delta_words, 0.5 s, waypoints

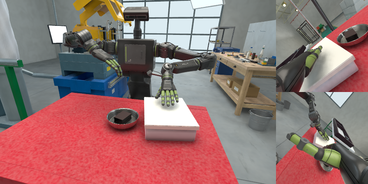R -151 202 777, 10 99 -3, 94 -10 -31, 81, tips 123 19 42, 22 110 123, 4 119 124, -14 116 119, -37 122 87. L 141 346 702, -3 96 -29, 11 30 95, 28, tips 56 -104 75, 26 -140 101, 4 -153 102, -18 -145 97, -40 -123 85. Camera 399, 1 36 93, 100 -1 0

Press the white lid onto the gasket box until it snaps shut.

R close 1t500500500i500502500m500500500r500500500l500501500 L down 16 open 1t499500500i500497496m500500500r500500501l500500500
